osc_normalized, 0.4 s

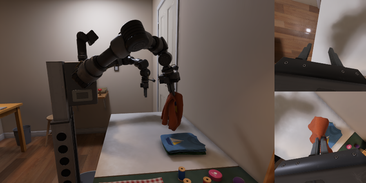R 567 -340 289, 25 5 -97, 66 -74 13, 5. L 559 169 177, 0 0 -100, -19 -98 0, 58. Base. Camera 148 -1148 468, 24 95 -18, 97 -25 -2

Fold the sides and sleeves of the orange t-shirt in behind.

[0.145, -0.187, -0.005, -0.130, -0.069, 0.257, 0.91, 0.000, 0.000, 0.000, 0.000, 0.000, 0.000, -0.06, 0.000, 0.000, 0.000]
